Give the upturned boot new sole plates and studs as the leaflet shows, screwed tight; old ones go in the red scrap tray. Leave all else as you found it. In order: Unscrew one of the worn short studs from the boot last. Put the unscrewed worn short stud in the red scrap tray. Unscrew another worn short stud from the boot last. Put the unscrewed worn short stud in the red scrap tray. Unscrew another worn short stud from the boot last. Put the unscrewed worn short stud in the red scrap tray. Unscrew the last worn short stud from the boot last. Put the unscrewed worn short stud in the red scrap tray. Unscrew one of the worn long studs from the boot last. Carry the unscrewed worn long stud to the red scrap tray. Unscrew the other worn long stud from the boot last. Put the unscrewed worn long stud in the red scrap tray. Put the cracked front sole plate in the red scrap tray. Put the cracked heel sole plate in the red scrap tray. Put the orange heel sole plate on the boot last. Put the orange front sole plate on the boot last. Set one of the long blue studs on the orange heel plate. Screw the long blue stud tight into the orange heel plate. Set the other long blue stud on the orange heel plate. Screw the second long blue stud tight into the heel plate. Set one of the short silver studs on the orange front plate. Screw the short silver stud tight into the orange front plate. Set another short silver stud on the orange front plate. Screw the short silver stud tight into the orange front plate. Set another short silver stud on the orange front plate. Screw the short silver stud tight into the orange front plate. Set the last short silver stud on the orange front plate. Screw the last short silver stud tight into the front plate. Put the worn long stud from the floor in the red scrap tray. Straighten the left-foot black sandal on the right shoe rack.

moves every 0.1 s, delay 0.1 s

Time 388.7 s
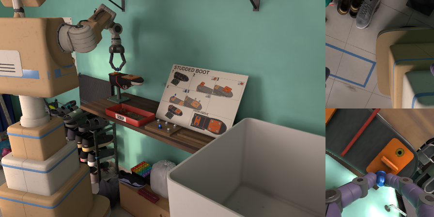C520 R434580641500600500400500504007t500489646i500513646e431504584 L318636607500600500596500473126t500575646i500426647e272595563

R501504498
R500502497500504500500
R500500497500510500500
R500500497500526500500
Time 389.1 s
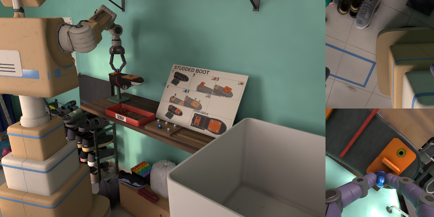C520 R434582642500600500400500508007t500489646i500513646e431505585 L318636607500600500596500473126t500575646i500426647e272595563

R500500497500542500500e498507503
R500500497500550500500e499503501
R500500497500552500500e499503501
R500500497500552500500e499503501
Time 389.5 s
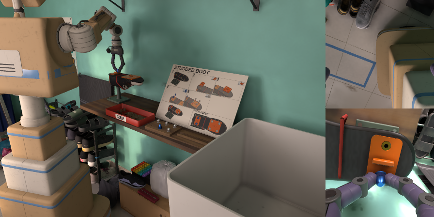C520 R434582641500600500422500563007t500489646i500513646e430506585 L318636607500600500596500473126t500575646i500426647e272595563

R500499497500548500500e499502501
R500498497500530500500
R500497497
hold
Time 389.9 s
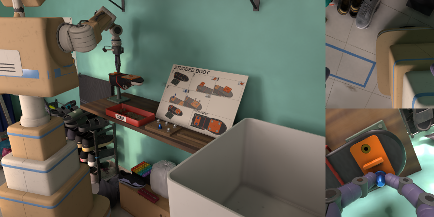C520 R434582641500600500467500594007t500489646i500513646e430506585 L318636607500600500596500473126t500575646i500426647e272595563

R500497497
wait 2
Rt500510495i500483492
R500497497500499500500t500501500i500499500
R500497497500496500500t500498500i500502500
R500497497500490500500t500497500i500503500
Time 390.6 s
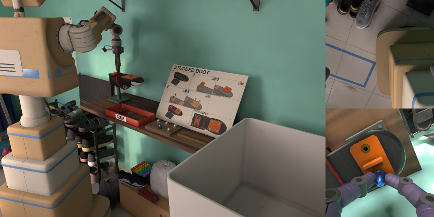C520 R434582642500600500466500594010t500487646i500514647e430506585 L318636607500600500596500473126t500575646i500426647e272595563

R500497497500473500500
R500498497501455500500
R500498498501446500500
R500497498500444500500e500497499
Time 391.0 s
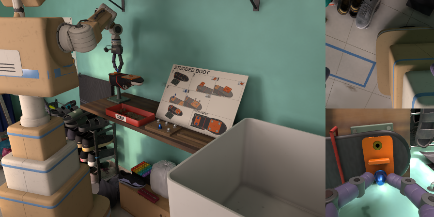C520 R434581641500600500427500568015t500485646i500516647e432503584 L317636607500600500596500473126t500575646i500426647e272595563

R500497498500444500500t500499500e496505502
R500499499500445500500
R500500498500446500500t500499500e498502501
R500499497500444500500t500499500e497502501
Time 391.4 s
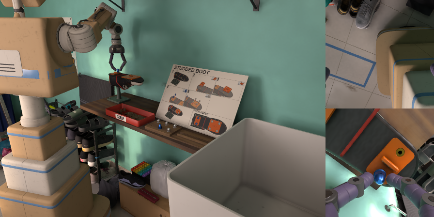C520 R434581642500600500400500493016t500484646i500516647e432502584 L318636607500600500596500473126t500575646i500426647e272595563

R500498498500444500500e498502501
R500499498500445500500e498503501
R500499498500445500500e499503501
R500499498500445500500e499502501
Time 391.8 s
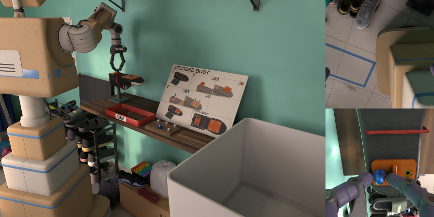C520 R434581641500600500438500422017t500483646i500516647e432502584 L318636607500600500596500473126t500575646i500426647e272595563

R500498498501445500500e499502501
R500499498501445500500e499503501
R501499497500445500500e499503501
R500499497500444500500e498503501
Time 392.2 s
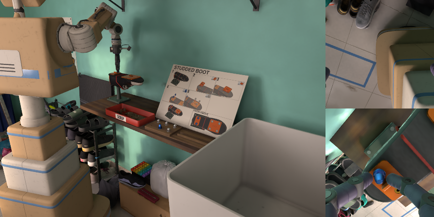C520 R434581641500600500514500401017t500483646i500516647e432502584 L318636607500600500596500473126t500575646i500426647e272595563

R500499498500445500500e498502501
R500499498500444500500e498502501
R500499498500444500500e498502501
R500499498500446500500e498502501
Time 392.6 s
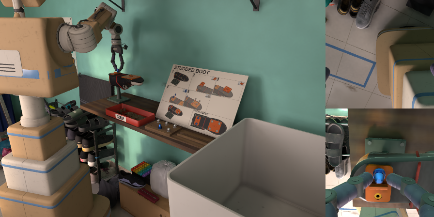C520 R434581641500600500582500443017t500483646i500516647e432502584 L318636607500600500596500473126t500575646i500426647e272595563

R500499498501446500500
R500499498501448500500
R500499498500466500500
hold
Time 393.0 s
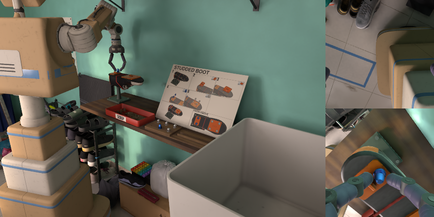C520 R434581641500600500599499515016t500483646i500516647e433499583 L318636607500600500596500473126t500575646i500426647e272595563

R500499498500498501500
hold
hold
Rt500498500
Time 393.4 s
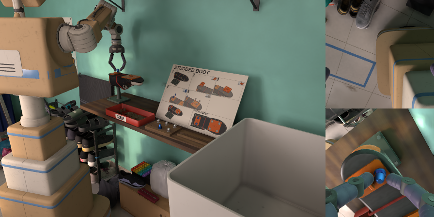C520 R434581641500600500598500519016t500484646i500516647e433499582 L318636607500600500596500473126t500575646i500426647e272595563

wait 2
R499498499t500498501
hold
Rt500500501
Rt500501500
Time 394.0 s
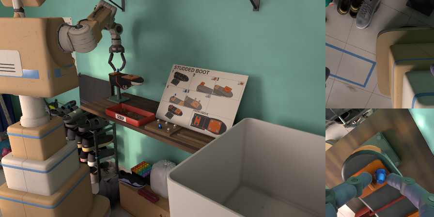C520 R434581642500600500598500519017t500482647i500516647e432499583 L318636607500600500596500473126t500575646i500426647e272595563

hold
Rt500506499i500495500
R500499498500501500500
Rt500506500i500495500
R500499498t500501500i500498499
R500499498500502500500t500505498i500490496
